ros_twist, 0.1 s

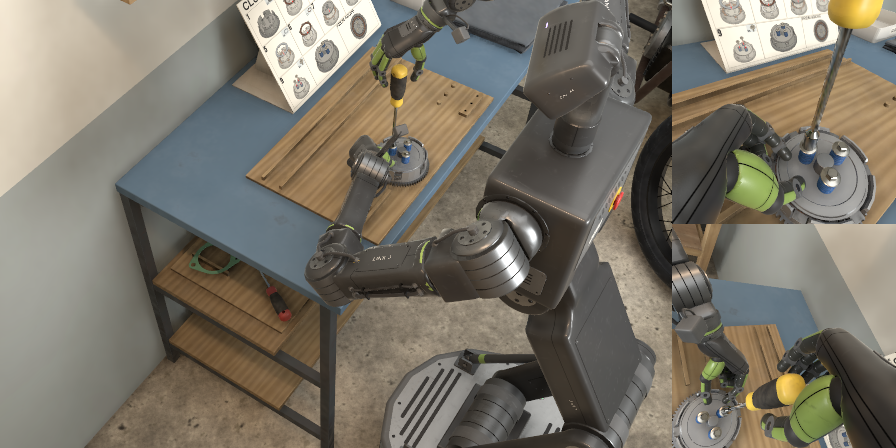R 440 -211 275, 1 -1 -100, 71 70 0, 49, tips 15 15 124, 21 78 126, 4 79 125, -12 79 122, -27 81 109. L 441 -182 56, -21 -61 -76, -94 33 -1, 10, tips 19 -28 124, 17 -63 125, 7 -44 73, -10 -41 65, -21 -39 59. Base. Camera -167 980 1434, 34 -53 -78, -84 -55 1

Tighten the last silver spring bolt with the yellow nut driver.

right_twist: {linear: {x: -0.001, y: 0.003, z: 0.001}, angular: {x: 0.00, y: 0.00, z: 1.60}}
right_gripper: {position: 0.049}
right_thumb: {thumb_x: 0.000, thumb_y: 0.000, thumb_z: 0.000}
right_index: {index_x: 0.000, index_y: 0.000, index_z: 0.000}
right_middle: {middle_x: 0.000, middle_y: 0.000, middle_z: 0.000}
right_ring: {ring_x: 0.000, ring_y: 0.000, ring_z: 0.000}
right_little: {little_x: 0.000, little_y: 0.000, little_z: 0.000}
left_twist: {linear: {x: 0.000, y: 0.000, z: 0.000}, angular: {x: 0.00, y: 0.00, z: 0.00}}
left_gripper: {position: 0.013}
left_thumb: {thumb_x: 0.000, thumb_y: 0.000, thumb_z: 0.000}
left_index: {index_x: 0.000, index_y: 0.000, index_z: 0.000}
left_middle: {middle_x: 0.000, middle_y: 0.000, middle_z: 0.000}
left_ring: {ring_x: 0.000, ring_y: 0.000, ring_z: 0.000}
left_little: {little_x: 0.000, little_y: 0.000, little_z: 0.000}
cmd_vel: {linear: {x: 0.000, y: 0.000}, angular: {z: 0.00}}
